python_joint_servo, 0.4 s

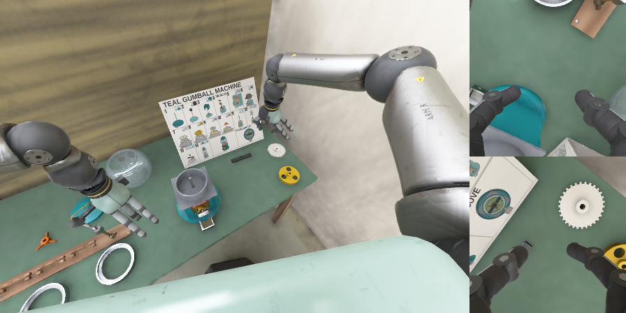R joints 98 28 -116 71 -67 4 -106, 671 -257 165, 16 -7 -99, -50 -87 -1, 39, tips 0 -30 145, 23 103 129, 0 27 147, -23 98 133. L joints 109 61 -118 134 -75 -1 26, 377 279 190, 0 0 -100, 69 72 0, 55, tips 0 38 145, 23 -103 129, 0 -35 146, -23 -102 129. Torso joints 727. Base. Camera 126 -13 727, 59 -10 -80, -17 -99 0
right.servo_j([1.704, 0.490, -2.023, 1.234, -1.175, 0.076, -1.850])
right.gripper.move(0.039)
right.move_thumb(0.000, -0.030, 0.145)
right.move_index(0.023, 0.103, 0.129)
right.move_middle(0.000, 0.027, 0.147)
right.move_ring(-0.023, 0.098, 0.133)
left.servo_j([1.904, 1.066, -2.065, 2.335, -1.313, -0.023, 0.458])
left.gripper.move(0.055)
left.move_thumb(0.000, 0.038, 0.145)
left.move_index(0.023, -0.103, 0.129)
left.move_middle(0.000, -0.035, 0.146)
left.move_ring(-0.023, -0.102, 0.129)
torso.move(0.727)
base.move(0.000, 0.000, 0.000)

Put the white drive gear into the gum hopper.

right.servo_j([1.538, 0.437, -2.079, 0.865, -1.102, 0.254, -1.990])
right.move_index(0.023, 0.104, 0.128)
right.move_ring(-0.023, 0.103, 0.129)
left.move_thumb(0.000, 0.037, 0.145)
left.move_index(0.023, -0.102, 0.130)
